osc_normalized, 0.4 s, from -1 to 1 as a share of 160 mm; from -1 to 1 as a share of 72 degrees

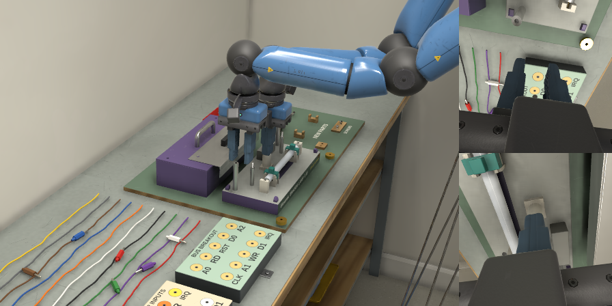R 546 -120 98, 0 0 -100, 87 -49 1, 0. L 627 36 161, 0 0 -100, -87 49 0, 26. Base. Camera 787 1435 873, -9 -89 -45, -100 8 2

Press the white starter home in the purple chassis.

[0.013, -0.010, 0.205, 0.000, 0.000, 0.000, 1.00, 0.000, 0.000, 0.000, 0.000, 0.000, 0.000, 0.46, 0.000, 0.001, 0.001]
